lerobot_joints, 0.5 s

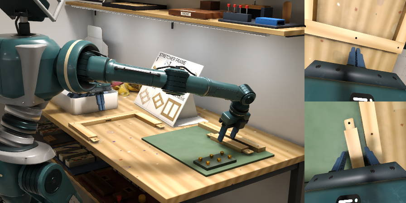R joints 65 76 -82 42 -57 76 -100, 408 -637 841, 23 34 -91, 85 -52 2, 55. L joints 60 7 -59 71 -111 96 -69, 487 -21 853, -16 -26 -95, -84 54 -1, 2. Torso joints 369. Base. Camera -1180 -1042 1445, 87 40 -28, 42 -91 1
{"right_j1.pos": 64.5, "right_j2.pos": 76.0, "right_j3.pos": -81.8, "right_j4.pos": 42.1, "right_j5.pos": -56.7, "right_j6.pos": 76.5, "right_j7.pos": -100.4, "right_grip.pos": 50, "left_j1.pos": 60.1, "left_j2.pos": 7.4, "left_j3.pos": -58.7, "left_j4.pos": 70.9, "left_j5.pos": -110.5, "left_j6.pos": 96.0, "left_j7.pos": -69.1, "left_grip.pos": 2, "t1.pos": 368.7, "forward.pos": 0.0, "left.pos": 0.0, "turn_left.pos": 0.0}

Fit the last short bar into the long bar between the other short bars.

{"right_j1.pos": 63.2, "right_j2.pos": 73.8, "right_j3.pos": -82.0, "right_j4.pos": 38.7, "right_j5.pos": -55.8, "right_j6.pos": 76.7, "right_j7.pos": -102.0, "right_grip.pos": 20, "left_j1.pos": 60.5, "left_j2.pos": 6.8, "left_j3.pos": -58.8, "left_j4.pos": 69.9, "left_j5.pos": -110.5, "left_j6.pos": 96.0, "left_j7.pos": -69.4, "left_grip.pos": 6, "t1.pos": 367.6, "forward.pos": 0.0, "left.pos": 0.1, "turn_left.pos": 0.0}
